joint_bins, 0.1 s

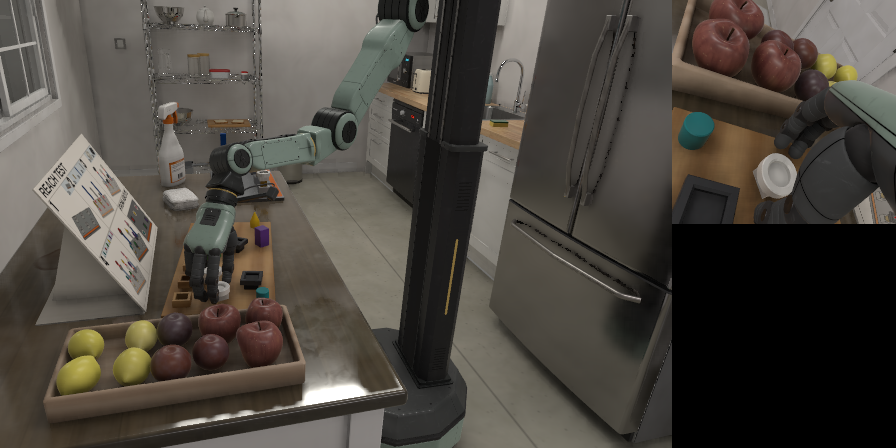R joints -37 38 55 20 -58 -32, 618 502 952, 2 4 -100, 44 90 4, 60, tips 20 16 149, 31 95 150, 9 96 150, -13 49 79. Torso joints 780. Base. Camera 609 1398 1462, -23 -89 -39, -97 23 4

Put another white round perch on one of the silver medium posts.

128 129 127 128 128 128 117 128 129 128 128 127 128 128 127 128 128 128 128 128 128 128 128
